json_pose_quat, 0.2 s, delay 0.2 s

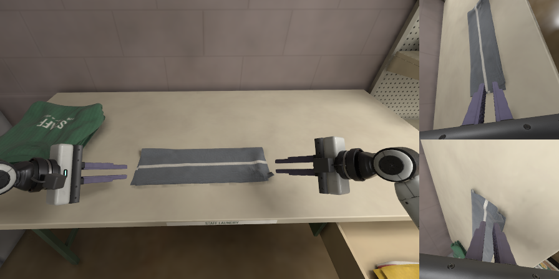R 560 -209 895, 56 54 -63, -74 -2 -67, 16. L 538 251 896, 58 -52 -63, -74 -2 -67, 16. Base. Head 0 40. Camera 155 0 1335, 77 0 -64, 0 -100 0
{"right": {"position": [0.560, -0.209, 0.895], "rotation": [0.427, -0.711, 0.556, -0.057], "gripper": 0.016}, "left": {"position": [0.538, 0.251, 0.896], "rotation": [0.067, -0.574, 0.696, -0.426], "gripper": 0.016}, "base": [0.000, 0.000, 0.000], "head": [-0.001, 0.696]}

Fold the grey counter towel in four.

{"right": {"position": [0.563, -0.205, 0.897], "rotation": [0.413, -0.719, 0.556, -0.065], "gripper": 0.000}, "left": {"position": [0.539, 0.249, 0.896], "rotation": [0.061, -0.580, 0.696, -0.418], "gripper": 0.050}, "head": [-0.001, 0.694]}
